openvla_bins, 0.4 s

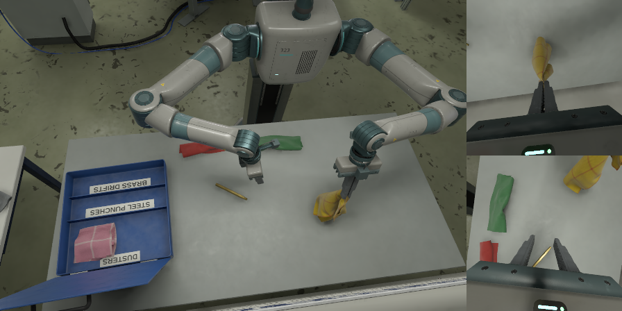R 97 70 1084, 23 41 88, 12 89 -44, 51. L 387 134 985, 1 73 68, 99 -9 8, 3. Base. Camera 2045, 4 -45 -89

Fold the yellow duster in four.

128 128 128 128 128 128 101 125 119 157 119 131 128 11 128 128 128
